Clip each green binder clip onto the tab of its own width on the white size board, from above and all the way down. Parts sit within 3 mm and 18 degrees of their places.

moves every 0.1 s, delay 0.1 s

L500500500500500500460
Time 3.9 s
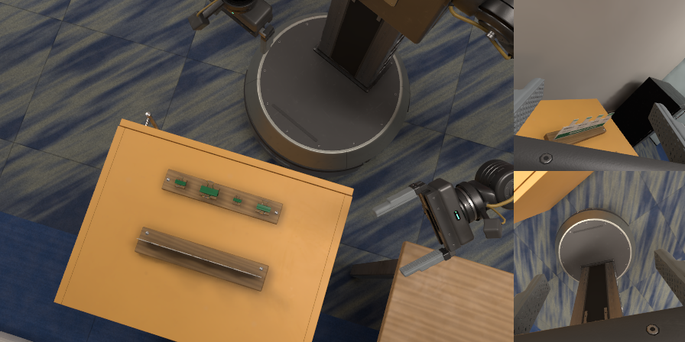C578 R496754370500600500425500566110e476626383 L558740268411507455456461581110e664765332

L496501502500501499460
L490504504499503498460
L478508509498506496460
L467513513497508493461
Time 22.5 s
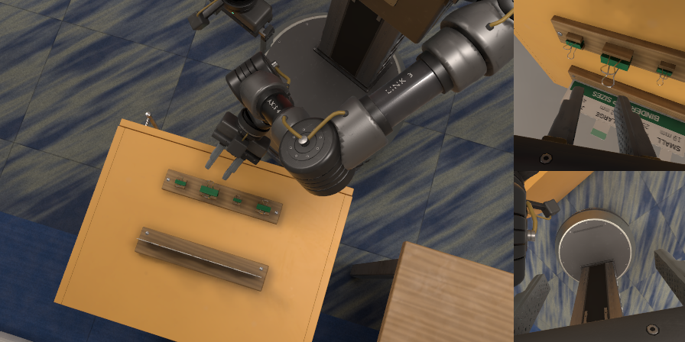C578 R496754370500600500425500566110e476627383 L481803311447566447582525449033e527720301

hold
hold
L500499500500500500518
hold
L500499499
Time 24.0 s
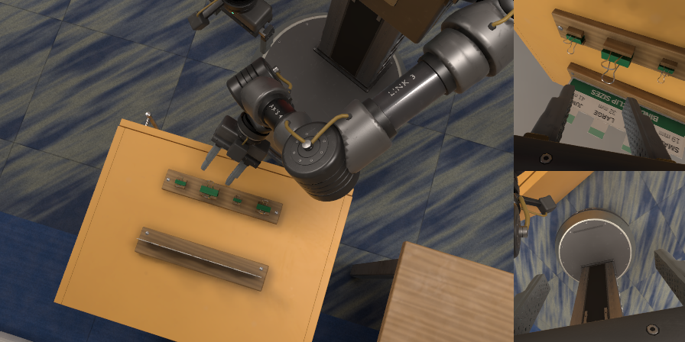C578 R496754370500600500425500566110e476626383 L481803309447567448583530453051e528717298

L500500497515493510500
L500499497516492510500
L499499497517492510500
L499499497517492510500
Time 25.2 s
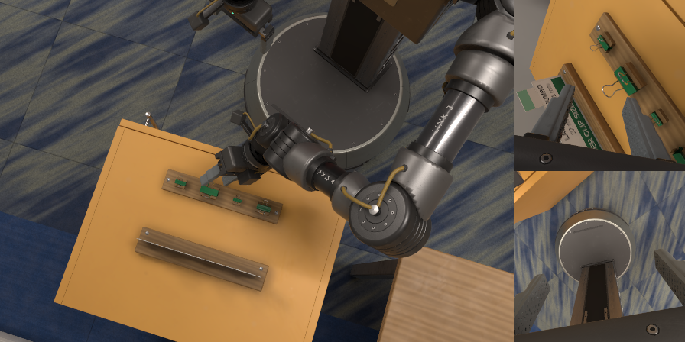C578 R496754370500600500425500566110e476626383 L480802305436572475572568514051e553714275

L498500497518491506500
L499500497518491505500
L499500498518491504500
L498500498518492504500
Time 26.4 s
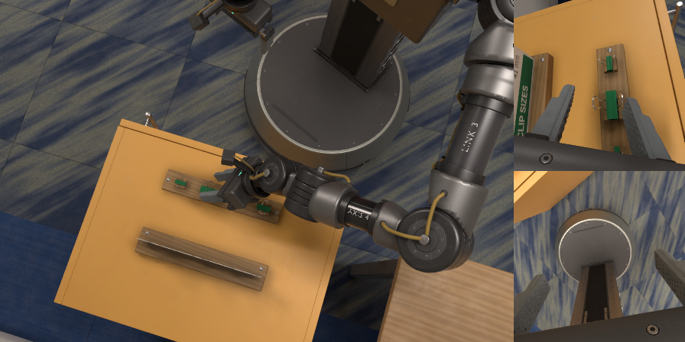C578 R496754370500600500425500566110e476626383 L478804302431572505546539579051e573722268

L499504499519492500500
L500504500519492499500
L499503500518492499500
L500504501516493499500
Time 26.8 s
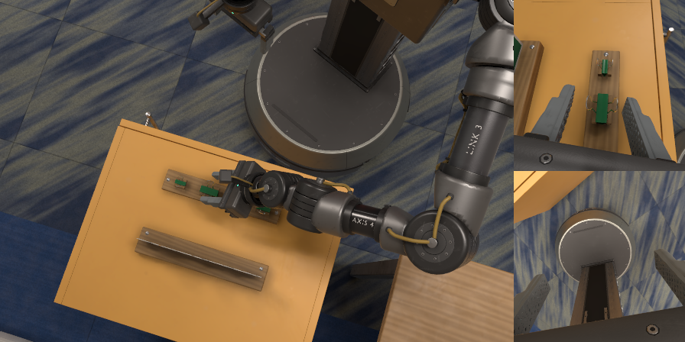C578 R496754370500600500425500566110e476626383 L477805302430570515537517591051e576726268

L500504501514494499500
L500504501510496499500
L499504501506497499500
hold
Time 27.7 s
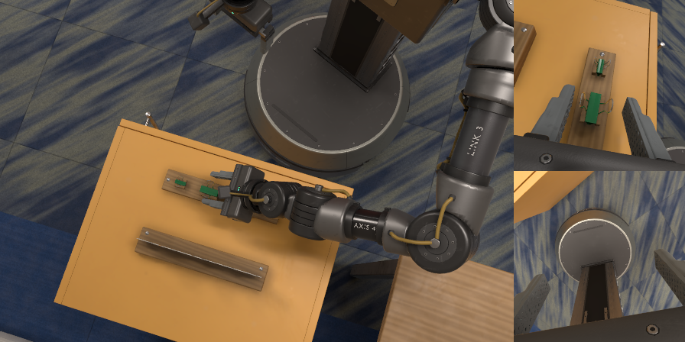C578 R496754370500600500425500566110e476626383 L477807302430568522530500595051e578729269

L496507502
L494512503500501500500
L494516502
L495516502
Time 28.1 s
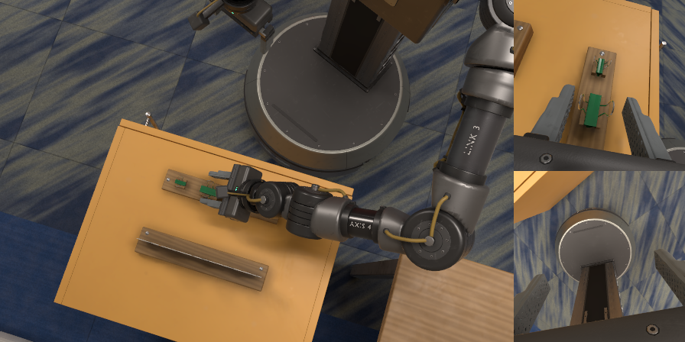C578 R496754370500600500425500566110e476626383 L476810303431568522530500595051e577731270

L496515501
L498510501
L500507501
L500503501
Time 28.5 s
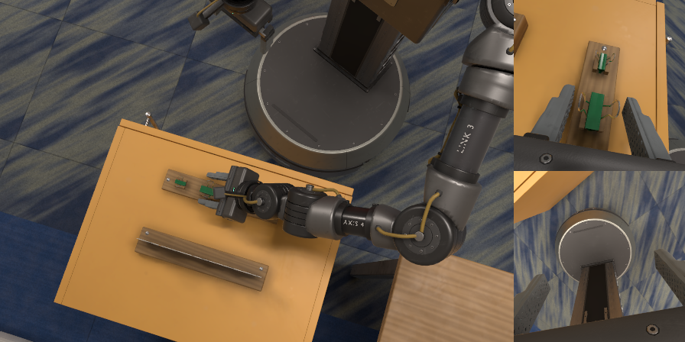C578 R496754370500600500425500566110e476626383 L474815304431568522531500595051e574735272

hold
L499500500500501500500
hold
L500499499
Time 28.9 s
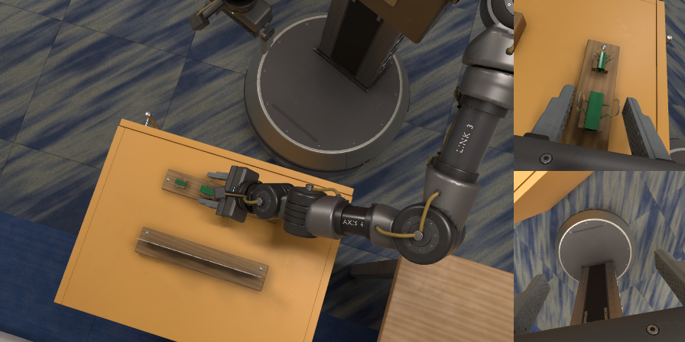C578 R496754370500600500425500566110e476626383 L474816304431568523531500595051e574735273

hold
L500499499500500500483
L500500500
hold
hold
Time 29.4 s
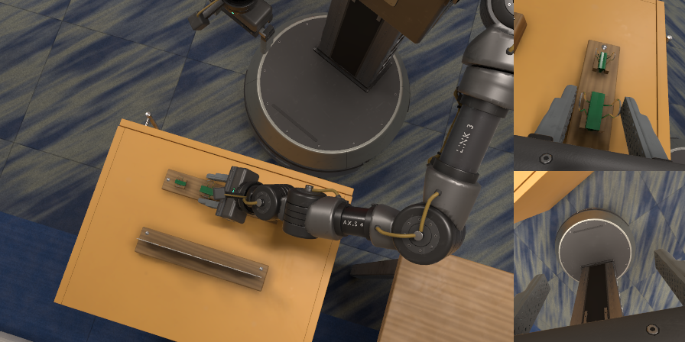C578 R496754370500600500425500566110e476626383 L474816303431568523531500595040e574735273

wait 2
L500498500500500500495
L500494500
L498486499
L496477498
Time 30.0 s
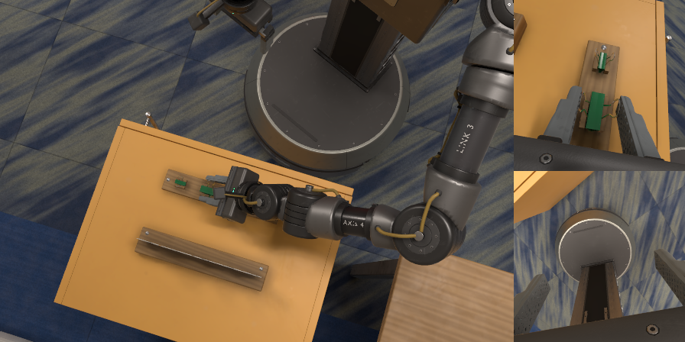C578 R496754370500600500425500566110e476627383 L474815303431568523531500595038e574735272

L491469495e497477492
L485463489e491474493
L478461483500500500500e485472495
L471461477e480473498
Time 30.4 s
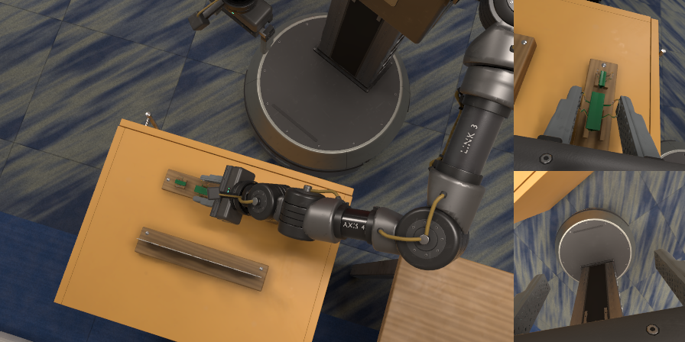C578 R496754370500600500425500566110e476626383 L471805301431568523531500595038e573727270

L467464473
L465467469500499500500
L465471467
L467475465
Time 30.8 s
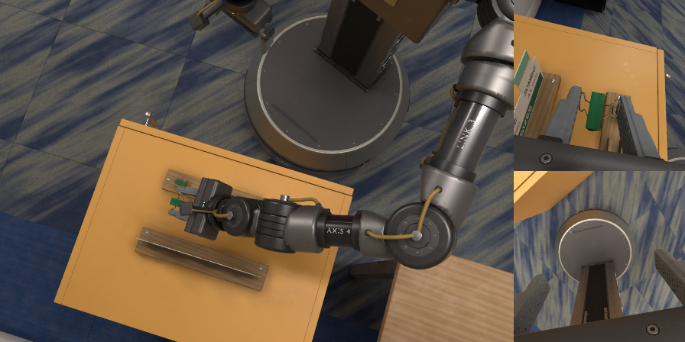C578 R496754370500600500425500566110e476626383 L459791292431568523531500595038e565718270

L471480465
L478487468499499500500
L484492473
L491497481
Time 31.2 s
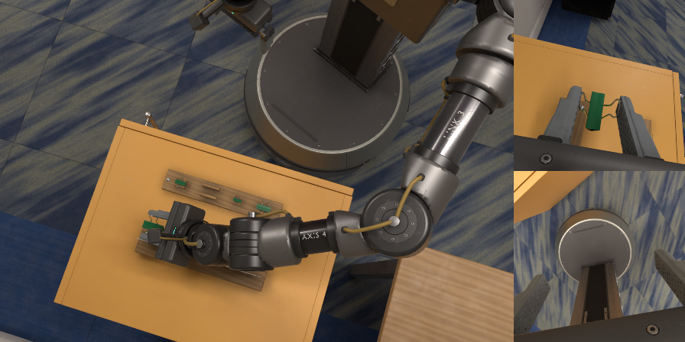C578 R496754370500600500425500566110e476626383 L448783279430568523531500595038e555713274

L496499488
hold
hold
hold
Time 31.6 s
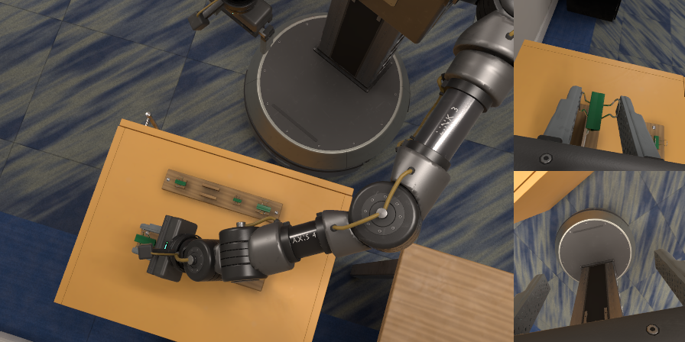C578 R496754370500600500425500566110e476626383 L445782273430568522530500595038e552712276

L500500501500500500490
hold
hold
hold
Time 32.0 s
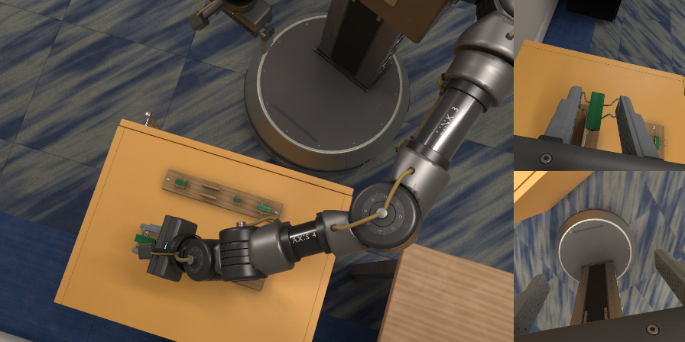C578 R496754370500600500425500566110e476626383 L445782273430568522530500595033e552712276

L500501500500500500490
L500504500500500500490
L500507500500501500490
L500512501500501500490
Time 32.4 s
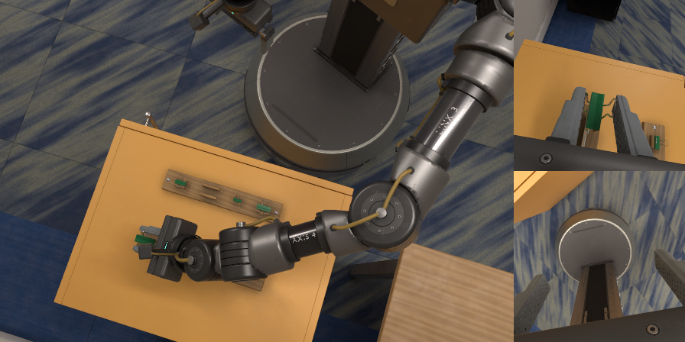C578 R496754370500600500425500566110e476626383 L445783273430568522530500595026e551713276

L500516500500501500490
L500518500500500500490
L500517499500500500490
L501514501500500500490
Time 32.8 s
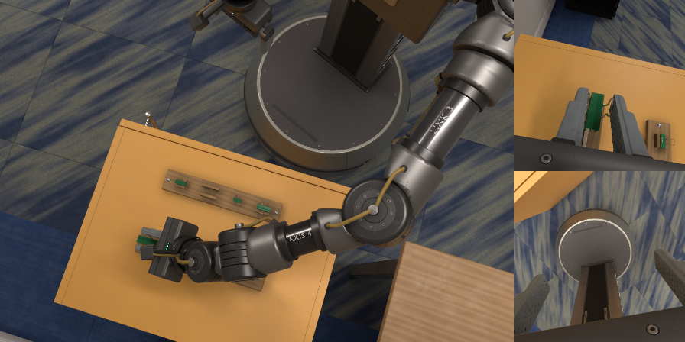C578 R496754370500600500425500566110e476626383 L445789273431568522531500595022e550716278

L501510501500500500490
L500505500500499500490
L500503500500500500490
L500502500500500500490
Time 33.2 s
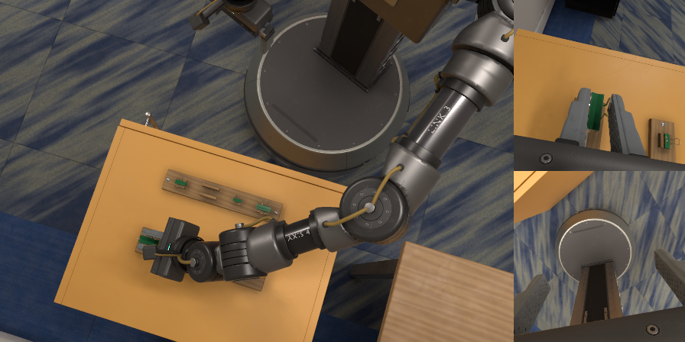C578 R496754371500600500425500566110e476626383 L445792274430568522531500595019e549719279

L500503500500500500491
L500503499500500500491
L500502499500500500491
L500503499500500499538
hold
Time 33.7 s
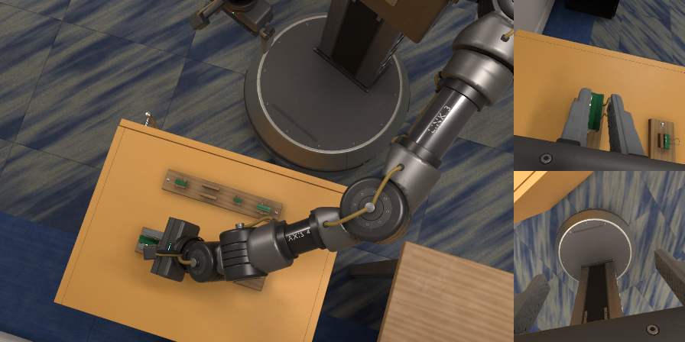C578 R496754371500600500425500566110e476627383 L445792274430568523531500595019e549719279

hold
L500500500
hold
hold
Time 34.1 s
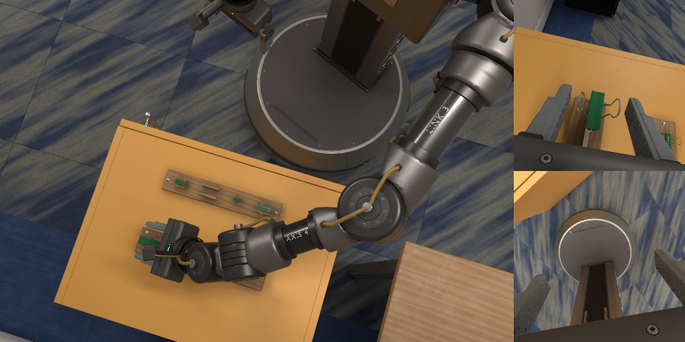C578 R496754370500600500425500566110e476627383 L445793273431568523531500595057e549719279

L500496500
L500490500
L502479502
L505467505
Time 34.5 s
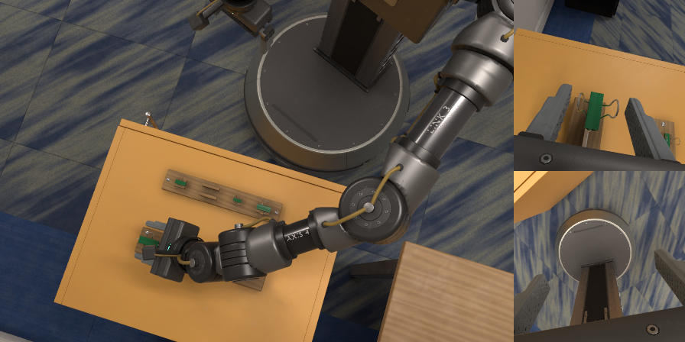C578 R496754370500600500425500566110e476626383 L445791273431568523531500595057e549718279

L516466510
L533476517
L547493522
L553503522
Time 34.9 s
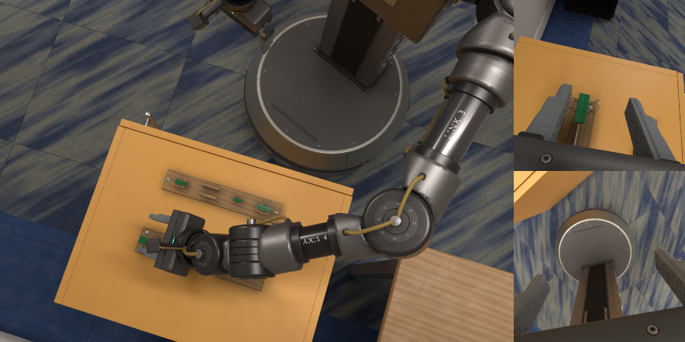C578 R496754371500600500425500566110e476627383 L451780277431569522531500595057e558711272

L554511520
L554516519501500500500
L553520518e547509491
L553523517e545511494
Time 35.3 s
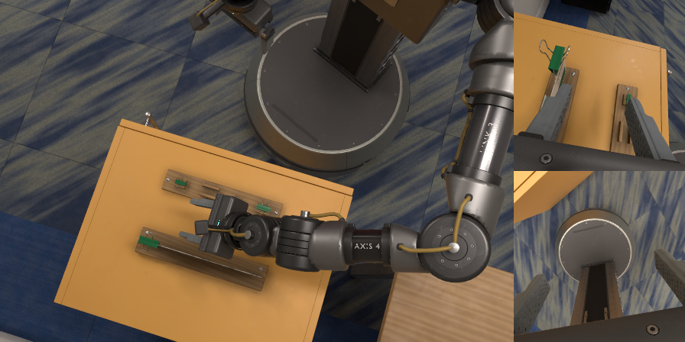C578 R496754370500600500425500566110e476627383 L471783284430568522530500595057e578712264

L552525515500500500500e542513497
L550528514e541517500
L547532513e538518502
L541537512
